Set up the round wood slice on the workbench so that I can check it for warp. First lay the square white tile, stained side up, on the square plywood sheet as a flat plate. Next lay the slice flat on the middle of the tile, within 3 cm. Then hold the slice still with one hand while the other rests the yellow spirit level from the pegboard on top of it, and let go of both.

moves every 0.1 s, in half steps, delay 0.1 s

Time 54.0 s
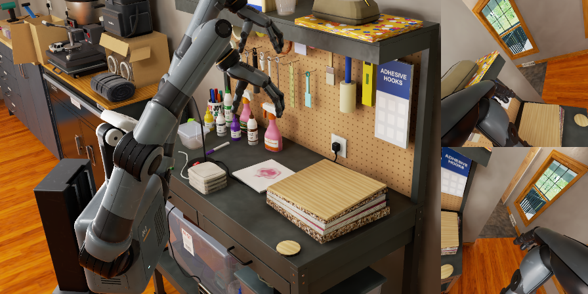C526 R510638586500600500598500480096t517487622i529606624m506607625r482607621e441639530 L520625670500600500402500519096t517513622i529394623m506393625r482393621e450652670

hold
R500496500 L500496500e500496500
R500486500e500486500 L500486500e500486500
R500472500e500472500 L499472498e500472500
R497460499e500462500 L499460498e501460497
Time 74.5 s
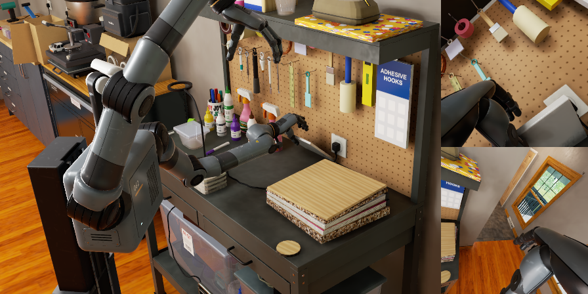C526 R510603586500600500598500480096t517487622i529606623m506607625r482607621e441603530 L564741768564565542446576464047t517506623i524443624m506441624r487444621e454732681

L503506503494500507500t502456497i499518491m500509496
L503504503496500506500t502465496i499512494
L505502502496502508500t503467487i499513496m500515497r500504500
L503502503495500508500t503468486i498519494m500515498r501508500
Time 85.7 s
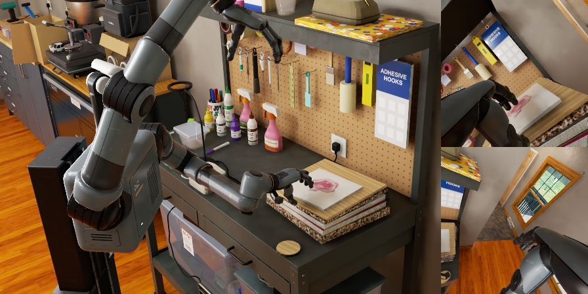C526 R510603586500600500598500480096t517487622i529606623m506607625r482607621e441603531 L547747655542585532433553448061t517492624i527415625m506415624r484415621e447725691

Le539432535
L502498499e542428532
L502498499500500500500e539430524
Le536434517
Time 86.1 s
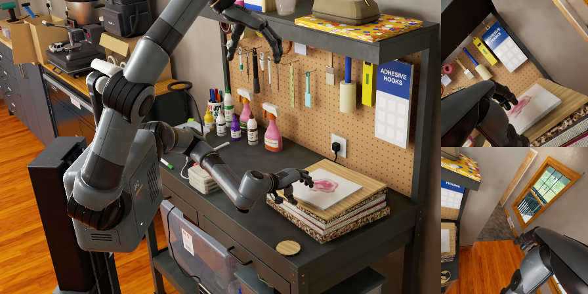C526 R510603586500600500598500480096t517487622i529606623m506607625r482607621e441603530 L547746655542585533433553448060t517492624i527415625m506415624r484415621e455711698

Le535436513
Le531438510
Le529442504
Le528446500
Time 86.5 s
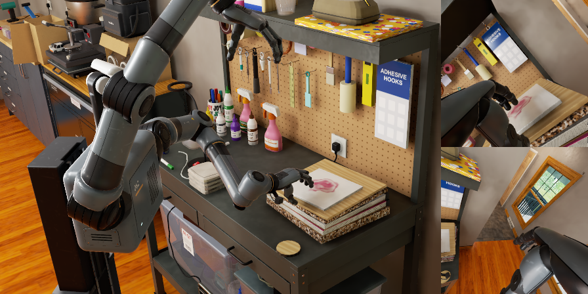C526 R510603586500600500598500480096t517487622i529606623m506607625r482607621e441603530 L547746655542584533433554448060t517492624i527415625m506415624r484415621e463698701

Le527448498
Le526452495
Le523456494
L501498497500502500500e522458492
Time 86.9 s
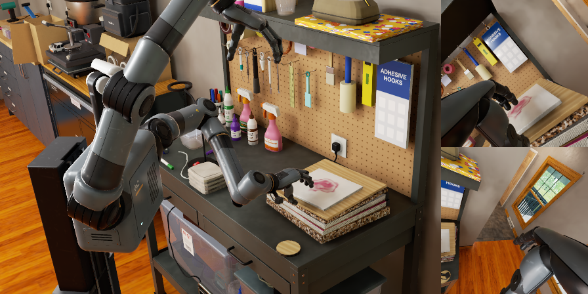C526 R510603586500600500598500480096t517487622i529606623m506607625r482607621e441603530 L546746655542585533433553448060t517492624i527415625m506415624r484415621e469687700

Le519460493
Le520462490
Le517462489
Le519466487
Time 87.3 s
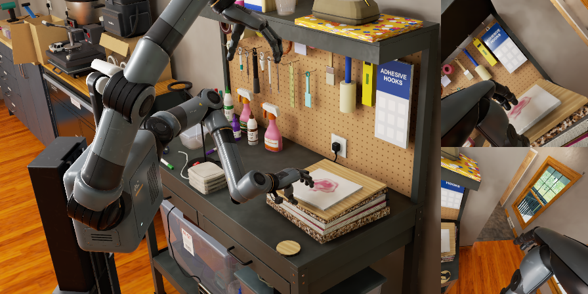C526 R510603586500600500598500480096t517487622i529606623m506607625r482607621e441603531 L547746655542584533433554449060t517492624i527415625m506415624r484415621e473678698

Le519464487
Le520462484
Le518464485
L499496498t500505500i501494500m500494500r499494500e514470486
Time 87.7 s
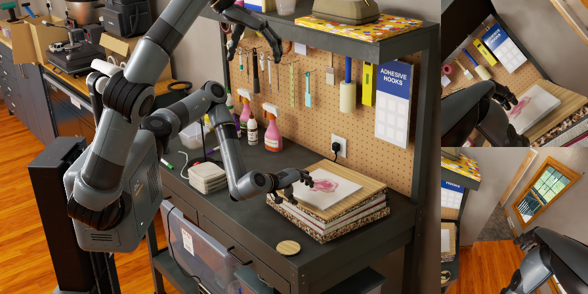C526 R510603586500600500598500480096t517487622i529606623m506607625r482607621e441603530 L547746655542585533433553449060t517492624i527415625m506415624r484415621e477670695

L497490499t500511500i501489500m500488500r499489500e504480494
L495480498t500516499i501485500m500484500r499485500
L492466495498498501500i501488499m500488500
L489454487493496505500t500507499r499493499
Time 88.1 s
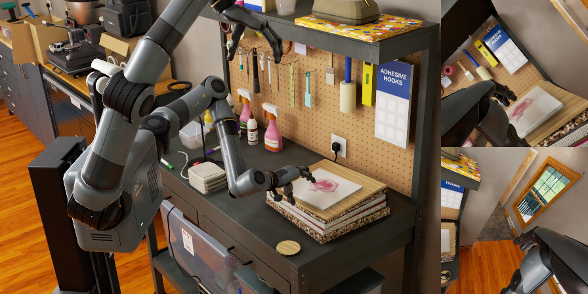C526 R511603586500600500598500480096t517487622i529606624m506607625r482607621e441603530 L546743655542585532433553448088t517505623i528401625m506401625r483401622e478665693

L489448481488494513500i500498500
L490446472480488522500r500499500
L489448464471482530500
L487452454464478535500
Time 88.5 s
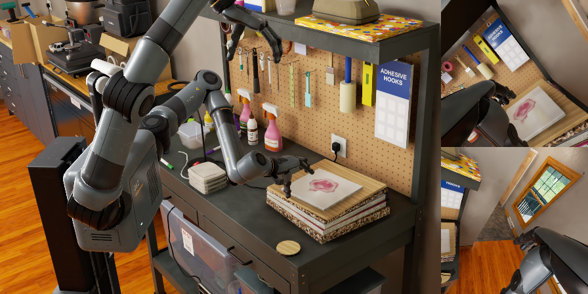C526 R510603586500600500598500480096t517487622i529606623m506607625r482607621e441603530 L543732650529593524432538438096t516510623i529397625m506397624r482397621e474660695

L485460444464474535500e516466479
L479472433469472531500e534466464
L476490424478470521500e550474451
L475508422487470511500
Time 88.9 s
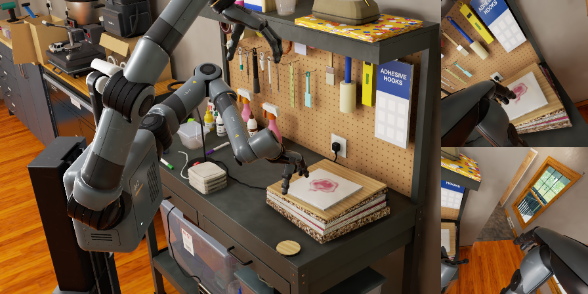C526 R510603586500600500598500480096t517487622i529606623m506607625r482607621e441603530 L538725636504600503441505420096t516510623i529397625m506397624r482397621e477653691

L477524432496476506500
L481530448499484503500
L488530468500492500500
L494522485500496500500
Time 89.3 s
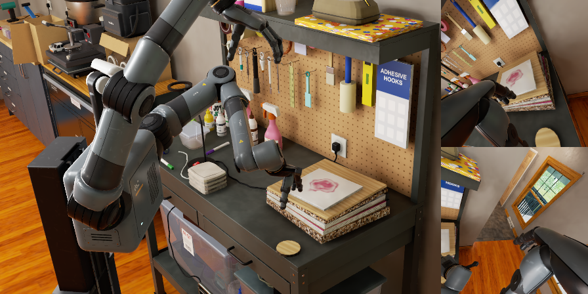C526 R511603586500600500598500480096t517487622i529606623m506607625r482607621e441603530 L533730622500600500454500411096t516510623i529397625m506397624r482397621e488653680

L499510496
hold
hold
hold
R499502498 L499502498
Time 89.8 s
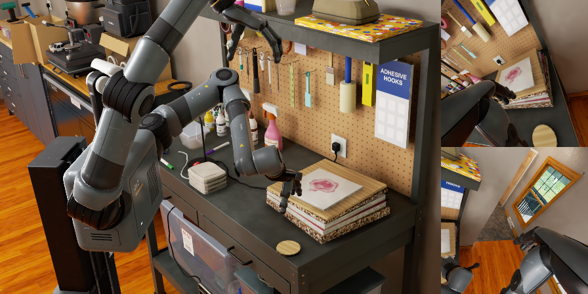C526 R510603586500600500598500480096t517487622i529606624m506607625r482607621e441603530 L533732621500600500455500411096t516510623i529397625m506397624r482397621e490654678

R500514500e500516500 L500514500e499510498
R500530500e501534502 L500532500e499528498
R500546500e499542498 L500544500e500542500
R500554500e499542492 L500552500e502546499
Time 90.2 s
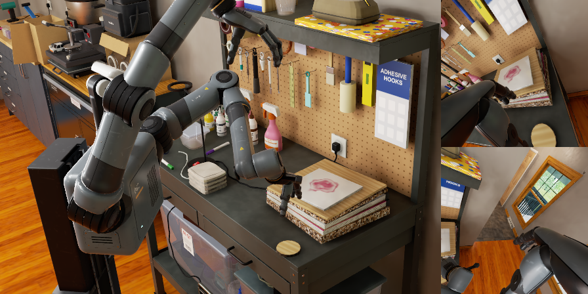C526 R510606586500600500598500480096t517487622i529606623m506607625r482607621e441606530 L533736621500600500455500411096t516510623i529397625m506397624r482397621e490657678

R500548500e500542494 L500548500e502544499
R499540498e500540500 L500540500e500540500
R499540498e501540502 L500538500e500540500
R498536501e499542503 L498536501e498540501
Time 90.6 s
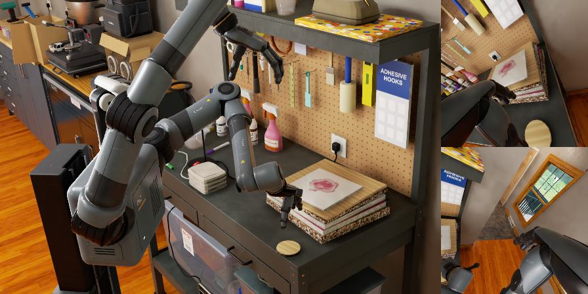C526 R510617586500600500598500480096t517487622i529606623m506607625r482607621e441616529 L533747621500600500455500411096t516510623i529397625m506397624r482397621e491667678

R500526500e500540513 L498526501e496534501
Re502524510 L500512500
hold
hold
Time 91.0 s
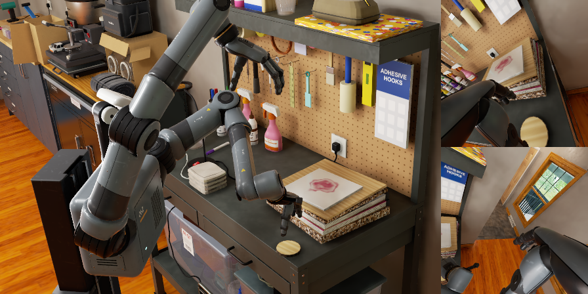C526 R511623586500600500598500480096t517487622i529606623m506607625r482607621e441623531 L533752621500600500455500411096t516510623i529397625m506397624r482397621e490674678

hold
hold
L498514501
L497528503
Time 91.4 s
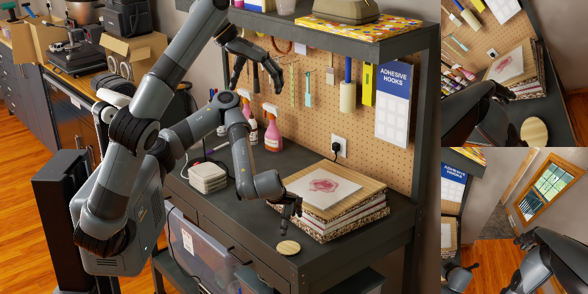C526 R510623586500600500598500480096t517487622i529606623m506607625r482607621e441623530 L533752621500600500455500411096t516510623i529397625m506397624r482397621e490673678

L496548506
L494564507
L493570505
L497564503500502500500
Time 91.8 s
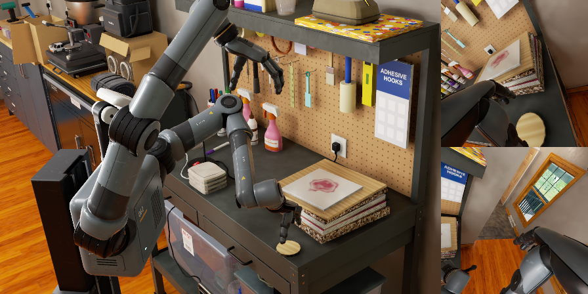C526 R510623586500600500598500480096t517487622i529606623m506607625r482607621e441623530 L532762622500600500455500411096t516510623i529397625m506397624r482397621e492678677

L498552501
L498538501e509514490
L498524501
L500512500
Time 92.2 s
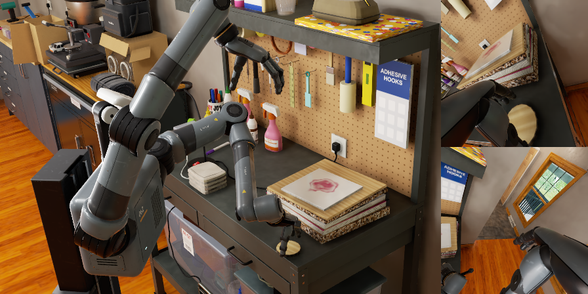C526 R511623586500600500598500480096t517487622i529606623m506607625r482607621e441623530 L531774623500600500454500411096t516510623i529397625m506397624r482397621e494683676

hold
hold
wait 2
L499500498
L499502498
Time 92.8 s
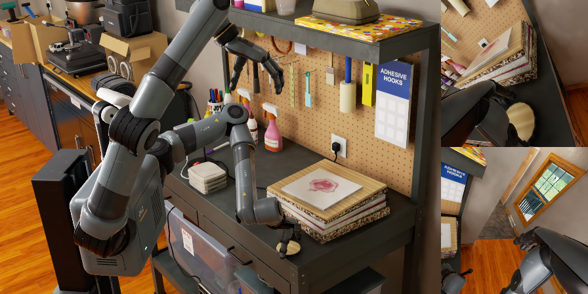C526 R510623586500600500598500480096t517487622i529606623m506607625r482607621e441623530 L531775623500600500454500411096t516510623i529397625m506397624r482397621e495684675

L500504500
hold
L500502500
hold
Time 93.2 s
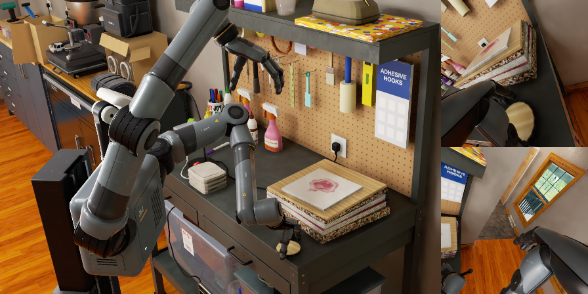C526 R510623586500600500598500480096t517487622i529606623m506607625r482607621e441623530 L531776623500600500454500411096t516510623i529397625m506397624r482397621e495684675

hold
Lt500494501i500502500m500503500r500502500
Lt500488501i499508500m500509500r501508500
Lt500486501i499511500m500512500r501511500
Lt500489500i499510500m500512500r501511500
Lt500496500i499510500m500511501r501511500
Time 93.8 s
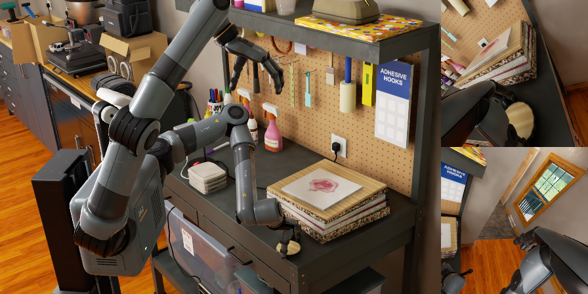C526 R510623586500600500598500480096t517487622i529606623m506607625r482607621e441623530 L531776623500600500454500411077t517499624i528406625m506405624r483405621e495684675

Li500499500m500500501r500503500
Lt501491501i500500501m500499500
Lt501485501i500501501m500500499
Lt501488500i500504500m500503499
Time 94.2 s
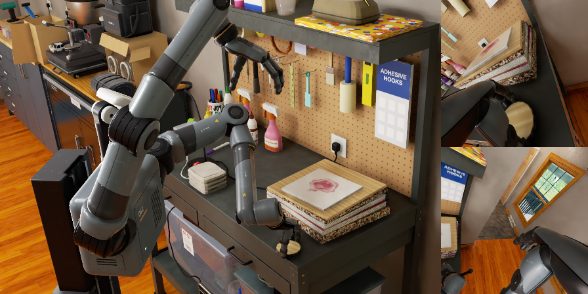C526 R510623586500600500598500480096t517487622i529606623m506607625r482607621e441623530 L531776623500600500454500411073t517497624i528409625m506407625r484412621e495684675

Lt500490500i500507500m500506500
Lr500501500
Lt500489500i500507500m500507500
hold
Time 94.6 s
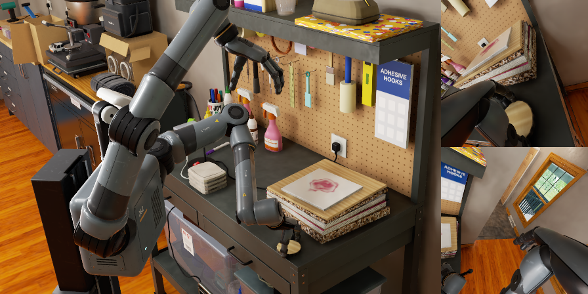C526 R510623586500600500598500480096t517487622i529606623m506607625r482607621e441623530 L531776623500600500454500411071t517495624i528408625m506406624r484412621e495684675

hold
L500496500
L500488500
L500470500
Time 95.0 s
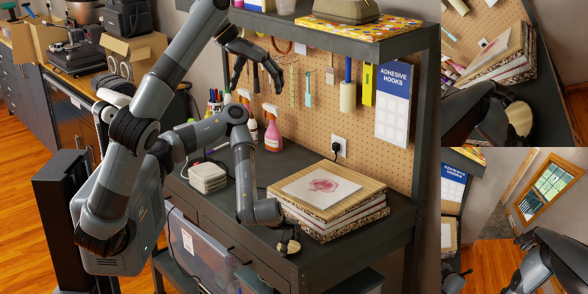C526 R510623586500600500598500480096t517487622i529606623m506607625r482607621e441623530 L531775623500600500454500411071t516495624i528409625m506406624r484412621e495684675

L500454500
L500432500
L498418501500498500500
L503410507e475458518
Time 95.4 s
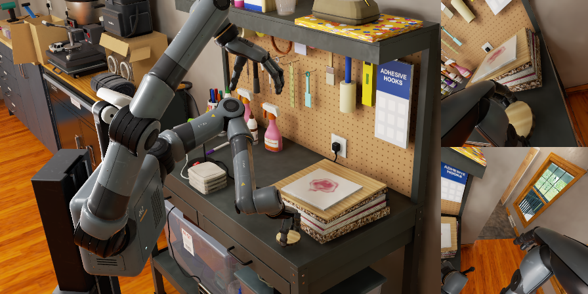C526 R510623586500600500598500480096t517487622i529606623m506607625r482607621e441623530 L531763623500600500455500411071t516495624i528409625m506406624r484412621e492680678

L511412517e471458519
L523422532
L532434546501500502500
L542454561
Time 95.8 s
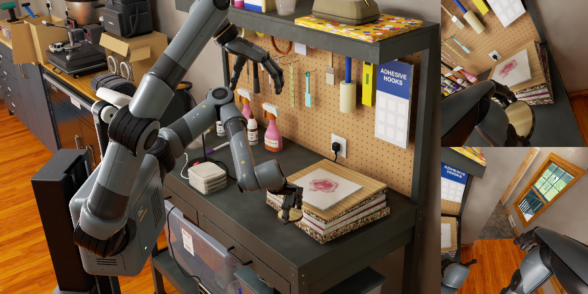C526 R510623586500600500598500480096t517487622i529606623m506607625r482607621e441623530 L535746628500600500455500411071t516495624i528409625m506406624r484412621e486672683

L551468575
L554484582
L557494584
L557502584
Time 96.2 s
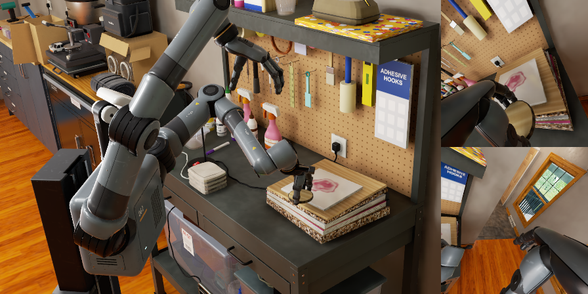C526 R510623586500600500598500480096t517487622i529606623m506607625r482607621e441623530 L546740644499600500455499411071t516495624i528409625m506406624r484412621e479671689

L557506584e483502513
L555508578
L551510573
L543516565
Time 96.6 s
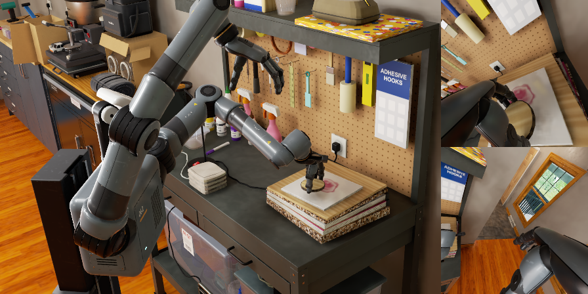C526 R510623586500600500598500480096t517487622i529606623m506607625r482607621e441623530 L559741661499600500455499411071t516495624i528409625m506406624r484412621e475672692

L535522555
L527524539
L518524525
L513518517
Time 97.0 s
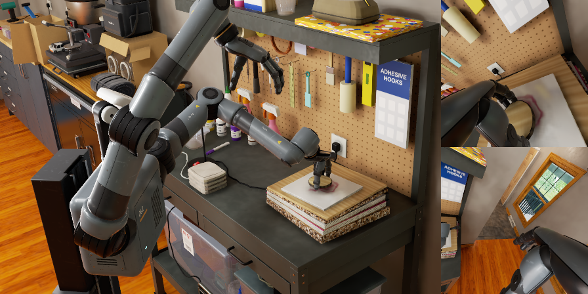C526 R510623586500600500598500480096t517487622i529606623m506607625r482607621e441623530 L566746672499600500455499411071t516495624i528409625m506406624r484412621e476674692

L508512510
hold
hold
hold
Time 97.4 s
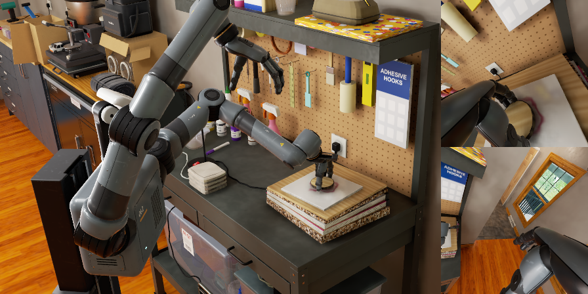C526 R510623586500600500598500480096t517487622i529606623m506607625r482607621e441623530 L567748674500600500455500411071t516495624i528409625m506406624r484412621e477676692

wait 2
L500502500t502488500r500501500
L500506500
L500510500
L500510500
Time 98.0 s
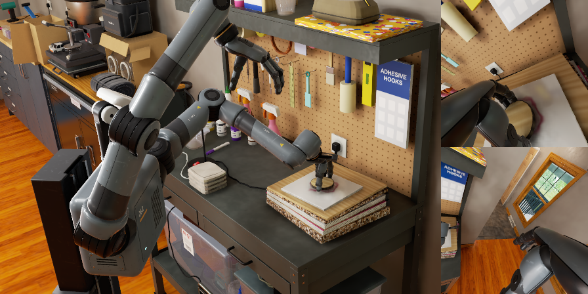C526 R510623586500600500598500480096t517487622i529606623m506607625r482607621e441623530 L567748674500600500455500411071t517495624i528409625m506407624r484413621e477676692

L499508498
L499508498
L498510501
L500500500
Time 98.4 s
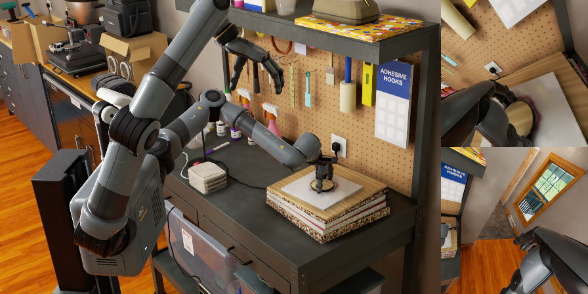C526 R510623586500600500598500480096t517487622i529606623m506607625r482607621e441623530 L568750674500600500455500411071t517495624i528409625m506407624r484413621e478676692

L500498500
Lt499488500
hold
hold
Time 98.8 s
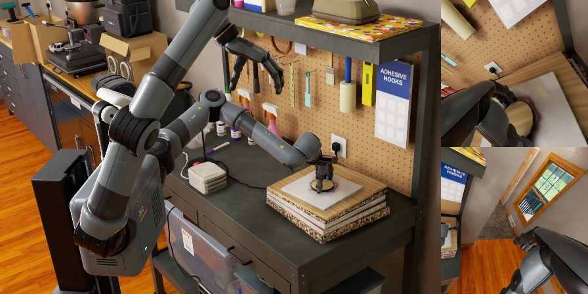C526 R511623586500600500598500480096t517487622i529606623m506607625r482607621e441623530 L568750674500600500455500411071t517495624i528409625m506407624r484413621e478676692

hold
L498500501t501491500i500505501m500505500
Lt500497500i500502500m500502500
Lt500501500i500499500m500499500r500499500
